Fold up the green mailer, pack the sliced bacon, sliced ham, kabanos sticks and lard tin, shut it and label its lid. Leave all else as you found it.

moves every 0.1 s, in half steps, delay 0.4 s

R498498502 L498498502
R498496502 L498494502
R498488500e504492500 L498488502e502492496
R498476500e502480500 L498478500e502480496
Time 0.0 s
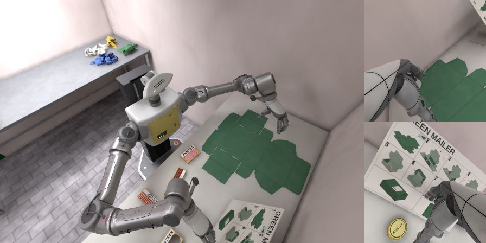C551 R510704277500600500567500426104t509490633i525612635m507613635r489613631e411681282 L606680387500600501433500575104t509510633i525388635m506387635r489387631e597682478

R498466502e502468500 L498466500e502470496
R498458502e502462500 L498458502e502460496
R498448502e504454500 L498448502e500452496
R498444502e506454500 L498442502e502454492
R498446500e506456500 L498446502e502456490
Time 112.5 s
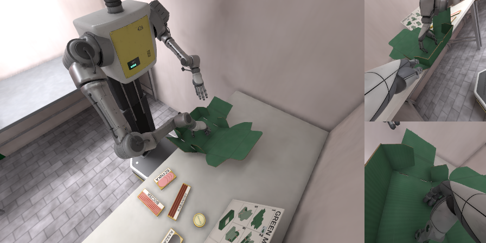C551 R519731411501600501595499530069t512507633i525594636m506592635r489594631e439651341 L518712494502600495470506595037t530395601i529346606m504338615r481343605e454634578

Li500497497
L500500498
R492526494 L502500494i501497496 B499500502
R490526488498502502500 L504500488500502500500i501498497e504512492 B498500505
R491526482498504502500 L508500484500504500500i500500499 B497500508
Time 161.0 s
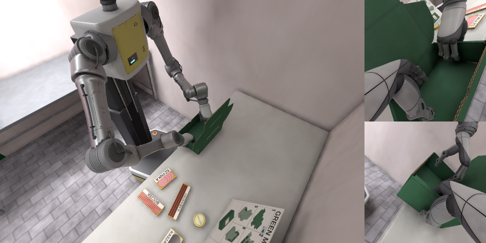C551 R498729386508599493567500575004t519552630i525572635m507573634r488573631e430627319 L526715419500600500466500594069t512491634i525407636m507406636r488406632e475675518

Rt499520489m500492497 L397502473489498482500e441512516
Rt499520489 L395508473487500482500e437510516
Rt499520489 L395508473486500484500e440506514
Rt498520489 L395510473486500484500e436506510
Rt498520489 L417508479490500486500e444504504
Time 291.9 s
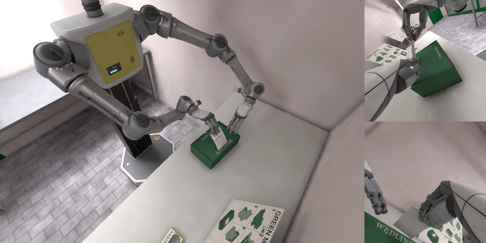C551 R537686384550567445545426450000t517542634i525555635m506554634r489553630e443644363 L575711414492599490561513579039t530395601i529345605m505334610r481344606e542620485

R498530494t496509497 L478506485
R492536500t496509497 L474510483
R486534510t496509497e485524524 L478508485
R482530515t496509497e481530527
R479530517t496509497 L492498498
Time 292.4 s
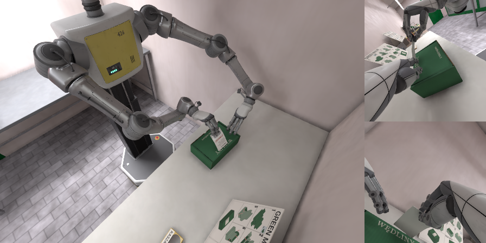C551 R537689384550567445545426451000t517542634i525555635m506554634r489553630e443645363 L574711413492599490560513579039t530395601i529345605m505334610r481344606e542620485

R481530517t496509497
R482530515t496509497
R484532516t496509497
R486534514t496509497
R486534514t496509497e485520534
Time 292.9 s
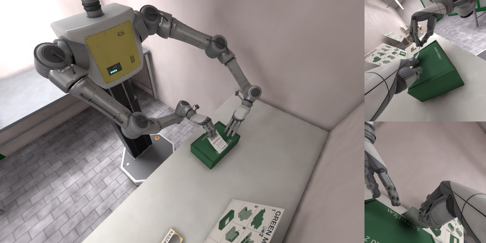C551 R534698387550567445545426451000t517542634i525555635m506554634r489553630e439651369 L571713411492599490561513579039t530395601i529345605m505334610r481344606e542621484

R488530510t496509497e483522532 L488498494
R490518504t496509497 L467506473
Rt496509497 L445514452
Rt496509497 L438520446
Rt496510497 L447522456
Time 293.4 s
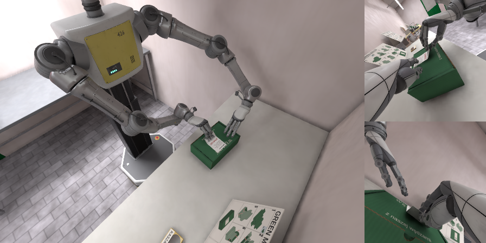C551 R531707391550567445545426451000t517542634i525555635m506554634r488553630e436655375 L571713411492599490560513579039t530395601i529345605m505334610r481344606e541621484

Rt496510497 L469528479
Rt496510497 L488532496500500500500
R498498500t496510497 L502532506
Rt496510497 L502528508
Rt496510496 L500522506t499504505
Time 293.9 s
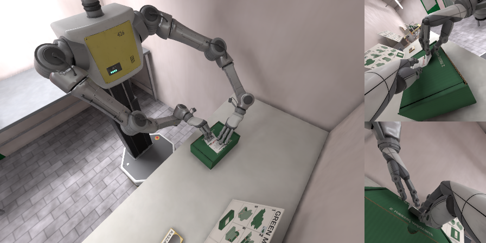C551 R530708391550567445545426451000t517542634i525555636m506554634r488553630e434657377 L559718400493599490561512579039t530395601i529345605m505334610r481344606e541623481

Rt496510496 Lm499503504r499501502
Rt496510496
Rt496510497 Lt498507509m499504505r499503504
R498496500500500500500t496510497 L496512504t498508510m498505507r499504504
R498496498t496510497 Lt498509511i500502503m498506507r499505504
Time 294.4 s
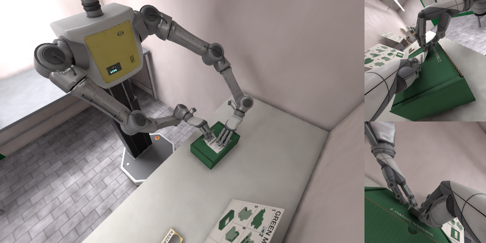C551 R530708391550567445545426451000t517542634i525555635m506554634r488554630e434657377 L559723401490599488560516578037t532390594i529344603m506330605r481341603e537629478

R500494498498496502500t497506498i500498500m500498499 Lt497510512m498507508r499504504
R500494496496494506500t499501500i500499500m500499500 Lt497512514m498508509r499504504
R502494496494490508500t500499500i500500499m500501500r500501500 Lt497512514i500501501m498508509
R502494496490488510500i500501500 Lt497512514m498508510
R504494496488486512500t500502500i501503501m500499500r500499500 Lt497511514m498509510r500504504
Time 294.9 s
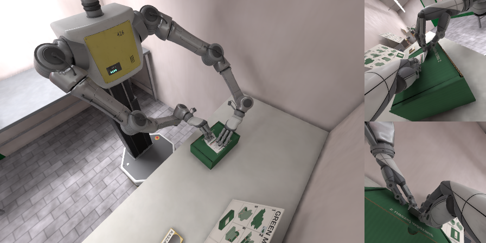C551 R530708391550567445546426451000t517542634i525555635m506554634r488554630e434657377 L559723400490599487560517578037t532391594i529344604m505331606r481342603e537630478

R504494498486482516500t500502499i500501500m500499500r500499500e497494472 Lt496514516
R504496500486480516500t500501499i500503499m500502500r500502500 Li500501501m498507508r500504504
R504498502488482514500t500497499i500507499m500506500r500506500e495498476 Li500501500m499508509r500504505
R506498502490484512500t499493499i500510497m500512501r500508500e491502482 Lt496515517i500500499m499509509
R504496502490486512500t498490499i500516499m500513501r500513501e488504486 Lt496517518
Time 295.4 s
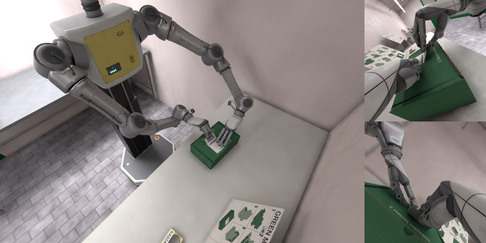C551 R531707390550567445557427463000t517539635i525555636m506554635r488554630e435655372 L559723400489599487560517578037t531392596i529345605m505333608r481344605e537630478

R502496504490484512500t499491499i500510501 Lt496516517r500502503
R498498506488480516500t499493499i500505502r500508501 Lt496515516m499509509r500501502
R496498508483476518500 Lt497511513r501501502
R494498512481476519500i500499500m500501500 Lt496514517r501501501
R490498514483478520500 Lt497509512r501501500
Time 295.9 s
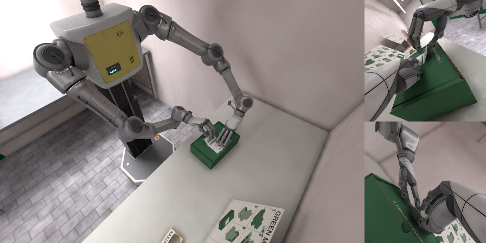C551 R533706391550567445570431480020t515531634i525568634m506567635r488565631e433655367 L559723400489598486560518578038t531394597i529346604m505334609r480345607e537630478

R485496518490484514500t500498501 Lt497512514m499510511r500501501
R481494519494492508500t500499501 Lt497509512r500501501
R477494523498496504500 Lt497509512r500501501
R479494521498496504500t500499500 Lt498508511m497511511r499501500
Rt500502500 Lt499505507
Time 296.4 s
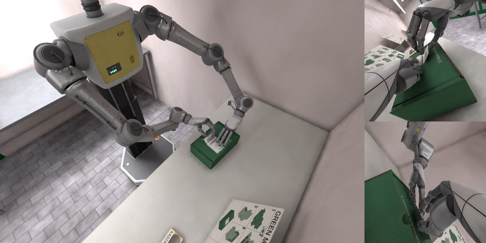C551 R532707393550567445581442504027t515527633i525570635m506570635r488570632e434652359 L559723400489598486561518578038t531393596i529345604m505334609r481344606e537630479

R498500500t501504500 Lt499504506
Rt501505500 Lt499504505m496511511r498500499
Lr498500498
Lr497499497
Rt500499500i500502500m500501500r500502500 Lr497499496
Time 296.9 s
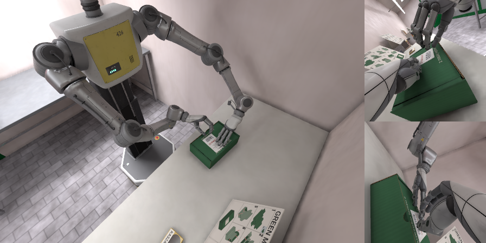C551 R529706397551567445583445509026t515527634i525570635m506570635r488570632e433652358 L558723400490598486561517577037t531392596i529345604m506334609r482344607e537630478

R482490505504504500500t499495500i500505500m500505500r500505500 Lm495512512r497498495
R458478513510508498500t499492500i500508500m500508500r500508500e486508492 Lm495513513r498497494
R440474504516516498500t498490500i500510500m500510500r500510500 L496498502t499504506i500501502r500499499
R435476480524522499500t498489500i500511500m500511500r500511500 L490478500510500492500m494514514r501501502
R433478466528526497500t498489500i500511500m500511500r500511500 L484470504t499502503i500500501m495514513r502502504
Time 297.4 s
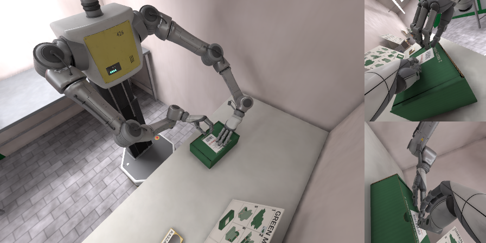C551 R529706397550567445583445509024t515531634i525571635m506570635r488571632e433652358 L559723401490598486561517577037t532392595i529345604m506333608r480342604e537630478

R431480462528528497500e447520474 L476472515t500501501i500499499m497511510r501502504
R431480464528528497500e449518476 L467484529504500498500t500500501m500508507
R431480466528528497500e445518478 L465494539m500504504
R431480464528528497500e441520482 L475510533m501501501
R429480462528528499500e436520484 L489522520m501499499
